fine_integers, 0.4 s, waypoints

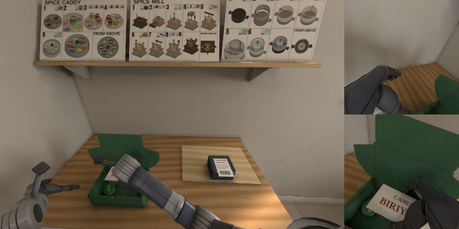R 580 46 128, 13 32 -94, 92 -38 0, 63, tips 15 5 124, 21 84 126, 4 83 126, -12 82 122, -27 91 109. L 540 251 214, 63 -34 -70, -47 -88 0, 96, tips 15 12 123, 21 -106 124, 4 -106 125, -13 -107 122, -28 -104 102. Base. Camera 120 -30 673, 83 -29 -48, -33 -94 0
57979,4562,12823,-24251,-16174,-4239,6332,1469,517,12425,2101,8401,12553,424,8298,12581,-1226,8231,12177,-2727,9060,10872,54005,25085,21380,26487,-6600,11198,9600,1505,1202,12308,2109,-10568,12423,400,-10622,12529,-1253,-10689,12155,-2814,-10439,10221,0,0,0

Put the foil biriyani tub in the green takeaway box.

57865,4335,10319,-23817,-16713,-4148,4819,1290,2329,12421,2112,7689,12516,484,7745,12526,-1246,7940,12092,-2724,8910,10954,53983,25082,21389,26495,-6608,11205,9600,1505,1202,12308,2109,-10568,12423,400,-10622,12529,-1253,-10689,12155,-2814,-10439,10221,-9,9,0
